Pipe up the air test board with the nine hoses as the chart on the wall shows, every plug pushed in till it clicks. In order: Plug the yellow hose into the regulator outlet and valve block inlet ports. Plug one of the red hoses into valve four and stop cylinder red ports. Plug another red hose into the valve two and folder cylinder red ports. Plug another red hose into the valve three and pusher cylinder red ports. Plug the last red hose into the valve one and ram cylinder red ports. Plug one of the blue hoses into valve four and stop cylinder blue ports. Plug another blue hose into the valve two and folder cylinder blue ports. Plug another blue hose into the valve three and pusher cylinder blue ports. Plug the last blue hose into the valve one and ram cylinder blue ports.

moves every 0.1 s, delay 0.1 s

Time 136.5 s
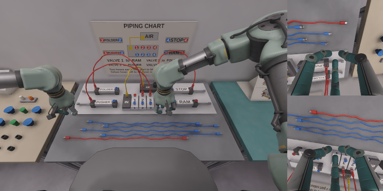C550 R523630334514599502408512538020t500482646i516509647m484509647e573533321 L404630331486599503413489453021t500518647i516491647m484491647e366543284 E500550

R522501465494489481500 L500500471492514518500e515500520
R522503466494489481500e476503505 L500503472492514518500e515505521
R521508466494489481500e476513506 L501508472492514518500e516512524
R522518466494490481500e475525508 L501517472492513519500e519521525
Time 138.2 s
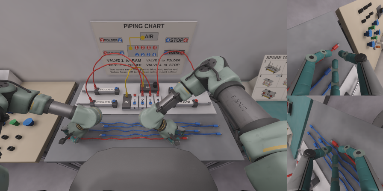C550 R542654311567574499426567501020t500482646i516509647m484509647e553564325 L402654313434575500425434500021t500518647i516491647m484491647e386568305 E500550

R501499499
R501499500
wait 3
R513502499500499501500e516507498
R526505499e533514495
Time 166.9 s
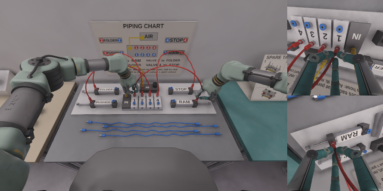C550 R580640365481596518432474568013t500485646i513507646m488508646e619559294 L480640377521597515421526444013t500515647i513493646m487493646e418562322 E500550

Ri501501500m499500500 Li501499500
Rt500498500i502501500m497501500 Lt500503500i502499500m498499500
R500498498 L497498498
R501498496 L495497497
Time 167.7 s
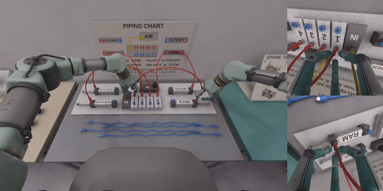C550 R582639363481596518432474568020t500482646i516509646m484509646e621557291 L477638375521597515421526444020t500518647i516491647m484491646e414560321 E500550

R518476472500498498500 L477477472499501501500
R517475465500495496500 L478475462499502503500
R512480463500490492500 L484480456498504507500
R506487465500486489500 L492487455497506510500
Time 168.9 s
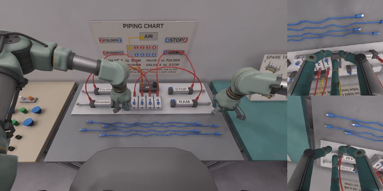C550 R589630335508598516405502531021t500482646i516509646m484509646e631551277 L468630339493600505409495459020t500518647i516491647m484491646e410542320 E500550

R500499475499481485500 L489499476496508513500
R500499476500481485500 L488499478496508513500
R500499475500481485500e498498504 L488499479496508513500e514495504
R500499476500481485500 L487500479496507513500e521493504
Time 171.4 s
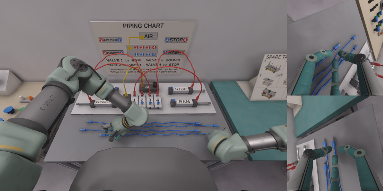C550 R593654309548575545445566449021t500482646i516509646m484509646e625576280 L451654316433574501426433501020t500518647i516491647m484491646e439564325 E500550

R498497503500507499500
R496495506500513499500
R495494507500518500500
R494493508501521500500
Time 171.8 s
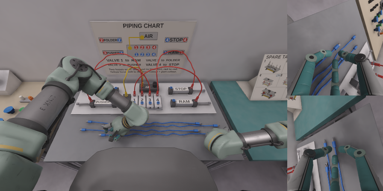C550 R592653310553575541441567454021t500482646i516509646m484509646e623577282 L451654316433574501426433501020t500518647i516491647m484491646e438564326 E500550

R494494509501522500500
R494494509500523499500
R494495510500523499500
R494495510500523499500
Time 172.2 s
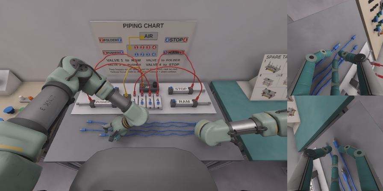C550 R591652313561574526432567470021t500482646i516509646m484509646e618577289 L451654316433574501426433501020t500518647i516491647m484491646e439564325 E500550

R494497510500522500500
R494499509500521500500
R495501507500519500500
R496504505500515500500
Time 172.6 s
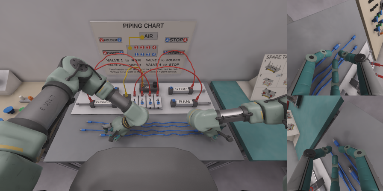C550 R590652316567574509427567490021t500482646i516509646m484509646e611575299 L451654316433574501426433501020t500518647i516491647m484491646e439564325 E500550

R497506502500510500500
R498505500500506500500
hold
hold
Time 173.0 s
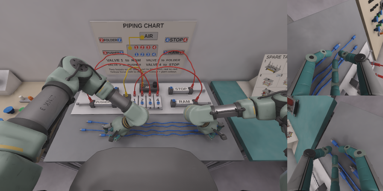C550 R589653317567574502426567497021t500482646i516509646m484509646e609575300 L451654315433574501426433501020t500518647i516491647m484491646e439564325 E500550

hold
R506504500 L491505499
R513511500 L483512500500499500500
R515517500 L479518499e475523494
R512518500 L483519500e474528492
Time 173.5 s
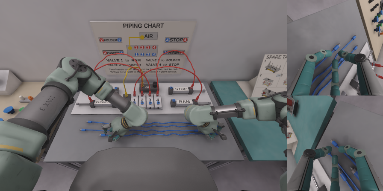C550 R591655317567574502426567497021t500482646i516509646m484509646e609576299 L449655316433574501426433501020t500518647i516491647m484491646e437565325 E500550

R507516500501500500500 L489516499500499499500
R503512499 L494513499
R500508499 L498508499
R499505498t500503500i498498500m503499500 L499505499t500495500i496502500m503502500
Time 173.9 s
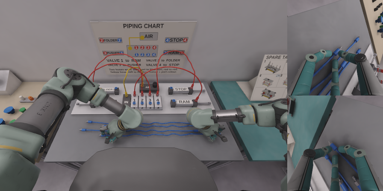C550 R594661318567574502426567498021t500482646i516509646m484509646e611581296 L445661316433574500426433500020t500518647i516491647m484491646e431573323 E500550

R499503499500500500500t500504500i497498500m504498500 L500503499t500494500i495503500m504502500
R499502499i497499501 L499503499t500494500
Rt500504501i497499501m504499501 L499503499t500494499i495502500m504502500
R499501499t500504501i497500501m503499501 Lt500498499i495501500m504501500
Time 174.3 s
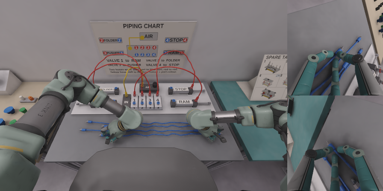C550 R594663318567574502426567498013t500485646i513506646m487506646e610582296 L445663316433574500426433500010t500513647i512494646m487494646e431575323 E500550

Rt500505500i496500501m504499501 Lt500500499i496501500
R499500498t500500499i496499500m504499500 Li495502500m504501500
R499495498t500499499i495499500m505499500 L498496498500500500500i495502500
R500489498i495499500m506498500 L498489498t500499500i495502500m505501500
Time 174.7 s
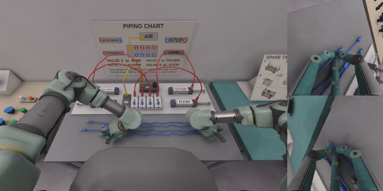C550 R594663318567574502426567498007t500487647i510504647m490504647e610582296 L445663316433575500425433500006t500514647i508497647m489496647e431575323 E500550

R499478498500500502500i494498500 L499479499500500498500i499499499m506501500
R497469499500500505500i493497499m507496499 L501470499500500495500m507502499
R495465498500500508500m503498498 L503465499500500492500t500499500i495502498m504501498
R494465499500500509500t500508497i486494492m514493492 L504465499500500491500t500492496i484508492m512506492
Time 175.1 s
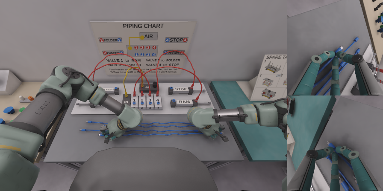C550 R594657317565576502424565498006t500486647i509504649m491504649e614576295 L446657315436576500424436500006t500513647i511496648m492495648e428567324 E500550

R494470499500500509500t500518491i474487481m526487481 L505471499500500491500t500496500i493502499m503501499
R494476499500500508500t500526484i465482468m537482468 L504478499500500492500t500496500i497500498m503500499
Rt500520487i467485471m534484471 L503487499t500496498i489504494m511504495
R497492499t500519487i466485470m534484470 Lt500495497i487505493m513505494
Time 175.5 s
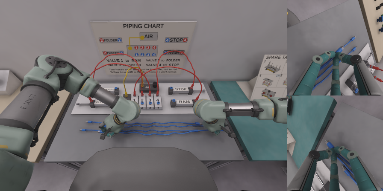C550 R592649317557582502418557498000t500494644i508500647m493500647e617571293 L447649316443582500418443500003t500509647i509497649m490496648e423561324 E500550

Rt500519487i465484469m535484469 L500497499
Rt500520486i465484468m536483467 Lt500496498i486505493m512505494
Ri464483467m537482466 Lt500496498i485505493m513505493
R499499499t500521485i463483465m537482465 Lt500495498i484506492m514505492
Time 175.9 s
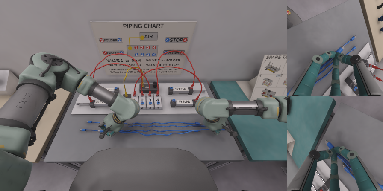C550 R591647317556583502417556498000t500495643i508501647m493500647e618570292 L448647316444583500417444500000t500507645i508499648m492498648e422560324 E500550

Lt500494497i484506490m515506491
Rm538482464 Li483507490m516506491
Lt500493496i481508488m518507489
Lt500492496i480508488
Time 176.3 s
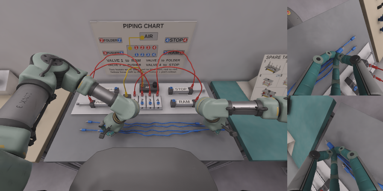C550 R591647317556583502417556498000t500495643i507501647m493500647e618570292 L448647316444583500417444500000t500506645i508499648m492498648e422560324 E500550

Lt500491495i479509487m519508488
Li478509486m520509487
R499495499501501503500 L499496499501499497500t500490494i477510485m521509486
R500491499502502506500 L498492499502498494500t500489494i476510484m522510485e482498496
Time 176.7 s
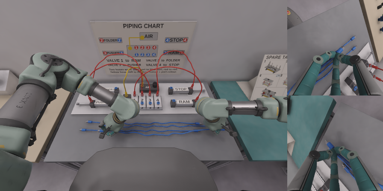C550 R591647317556583502417556498000t500495643i507501647m493501647e618570292 L448647316444583500417444500000t500506645i507499648m492499648e422560324 E500550

R501484499504504512500 L498485499503495489500t500488493i475511483m523510484e467495492
R501478499505505517500 L498479499505494484500i474512482m524511483e457491488
R502474499506506520500 L499475500506492481500t500487492i473512481m525511482e450489484
R502473500507507522500 L500473501506492479500i473513480m526512481
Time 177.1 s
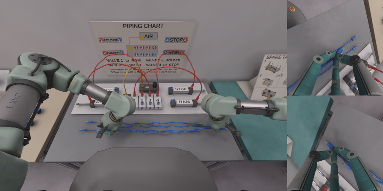C550 R592643317544590503410544504000t500495643i507501647m493501647e626566283 L448643315456590501411456494000t500505645i507499648m492499647e410557320 E500550

R502473501507507522500 L503473502506492479500t500486491i472513479m527512480
R502473501507507523500 L505474503506492479500t500485491i471514478m528513479
R502474502507507523500 L507475504506492479500t500484490i470514476m529513478
R502474502508507523500 L508475504506492479500t500484489i469515475m529514476
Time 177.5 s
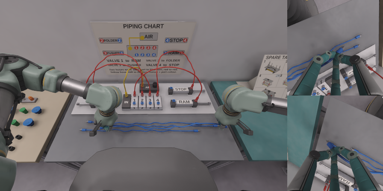C550 R592635318520598508403519514000t500495643i507501647m493501647e634561269 L450635317478597504404479483000t500505644i507499648m492499647e395555314 E500550

R501476502508507522500 L510476504506492479500t500483489i468515474m530515476
R499479501508507522500 L512479503506492479500t500482488i467516473m531515474
R497483502507507522500 L514483504506492479500i467516472m532515473
R496487504507507522500 L515487505506492479500t500481487i466516470m533516472
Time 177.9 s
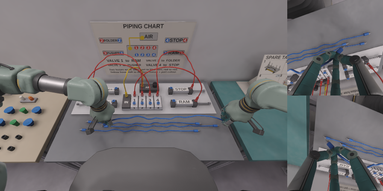C550 R592628319499599515402496521000t500495643i507501647m493501648e638558258 L454628319498600509403500474000t500505644i507499648m492498647e387554308 E500550

R494491506507506523500 L517491506506492479500i465517469m533516471
R494494507507506523500 L518495508506492478500t500480486i464517468m534517470
R493496508508507523500 L519497508506492478500i464518467m535517469
R492498508508507522500 L519498509506492478500t500479485i463518466m535518468
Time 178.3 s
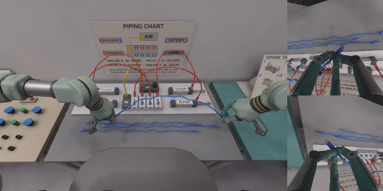C550 R589625321475594523409469527000t500495643i508501647m493501648e640555249 L460625321520597516409525466000t500504644i507499648m492498647e379559302 E500550

R491499508508507522500 L520499508506492479500t500478484i462518464m536518466
R490500508507507522500 L521500509506492479500i462519464
R489499509507507523500 L522500509506492479500
R488500509507507523500 L522500509506492478500
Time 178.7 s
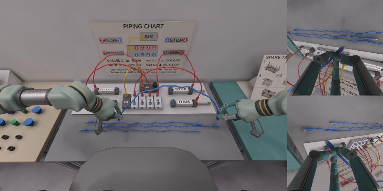C550 R586625325452581535424442531000t500495643i508500647m493501648e641555244 L469625325543586526423550460000t500504643i507499648m493498647e375570295 E500550

R487500510507507522500 L524500510506492478500
R484500511508507522500 L527500511506492479500
R475500515506506518500 L536500514505493483500
R465500520505504512500 L547499519504495488500
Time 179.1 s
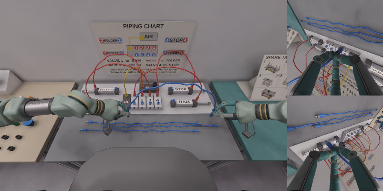C550 R582625329438566544442425531000t500495643i508500647m493501648e641556244 L476625329558574535439567458000t500504643i507499648m493498647e374578291 E500550

R453500525502502506500 L556500524
R446500527 L562500527
R442500532e486512554 L561501528
R443502536 L559502527
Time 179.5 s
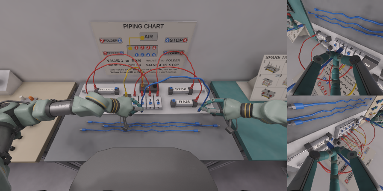C550 R568625337433557548451418530000t500495643i508500647m493501648e639561253 L493625336563566540448574458000t500504643i507499648m493498647e387588300 E500550

R448503543 L550505526
R458506551 L540506525
R470507558 L527508524
R481509563 L517509522
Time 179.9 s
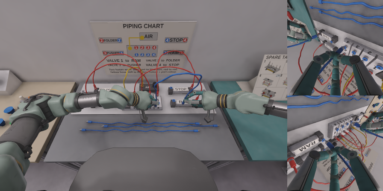C550 R550627353433557548451418530000t500495643i508500647m493501648e629566277 L513627346563566540448574458000t500504643i507499648m493498647e407591310 E500550

R489509566 L508510521
R494509567 L503509520
R497508562 L500508519
R498507554501501500500e463522534 L499507516
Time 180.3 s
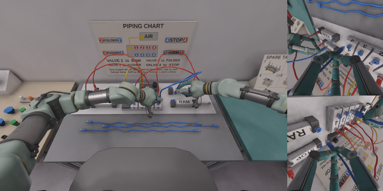C550 R546631375433557548451418530000t500496643i508501647m493501648e618575290 L516631354563566540448574458000t500504643i507499648m493498647e411591311 E500550

R499506541 L499506512
R499503531 L499504508
R499501518 L499502505
R499500508
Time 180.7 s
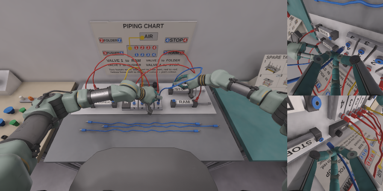C550 R546633388433557548452418530000t500496643i508501647m493501648e611579296 L516633358563566540448575458000t500504643i507499648m493498647e412591311 E500550

hold
hold
R499498499
hold
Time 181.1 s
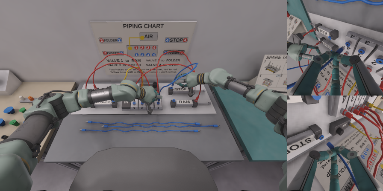C550 R546634390434557549452418530000t500496643i508501647m493501648e609580298 L516633359563566540448575458000t500504643i507499648m493498647e413591312 E500550

hold
hold
L498498499
hold
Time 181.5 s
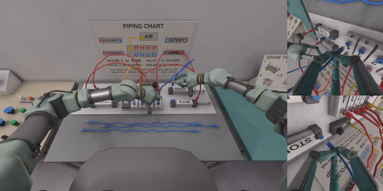C550 R546634391434557549452418530000t500496643i508501647m493501648e609580298 L516633359563566540448575458000t500504643i507499648m493498647e413591312 E500550

hold
hold
hold
hold
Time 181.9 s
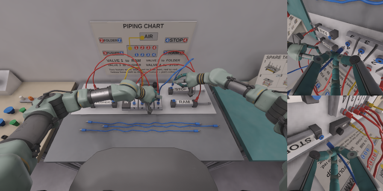C550 R546634391434557549452418530000t500496643i508501647m493501648e609580298 L516633359563566540448575458000t500504643i507499648m493498647e412591312 E500550

hold
hold
hold
hold
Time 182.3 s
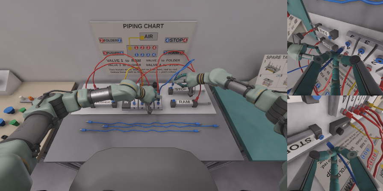C550 R546634391434557549452418530000t500496643i508501647m493501648e609580298 L516633359563566540448575458000t500504643i507499648m493498647e412591312 E500550

hold
hold
hold
L499500498
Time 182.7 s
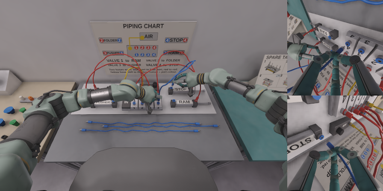C550 R546634391434557549452418530000t500496643i508501647m493501648e609580298 L516633359563566540448575458000t500504643i507499648m493498647e412591312 E500550

R500502497498500498500 L498503498499500500500
R500506497496500497500 L496507498498500500500
R499508499494500495500 L497508500497500501500
R496506503494500495500 L499507503497500501500
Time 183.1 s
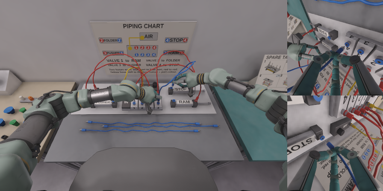C550 R547635390434558548451419531000t500496643i508501647m493501648e609579298 L516634359563567539448574457000t500504643i507499648m493498647e412591311 E500550

R495504505 L501505504
R496503505 L501504504
R497503503 L501503503
R498502503 L501503502
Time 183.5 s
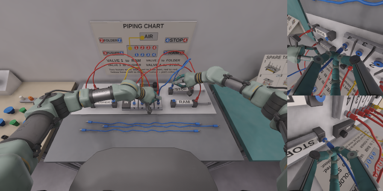C550 R546637392437563545447423535000t500496643i508501647m493501648e606578301 L516637360563568538448573455000t500504643i507499648m493498647e414591312 E500550

R498502502 L501502502
R497502502 L501502501
R497503501 L500503501
R497503500499500499500 L500504500499500501500
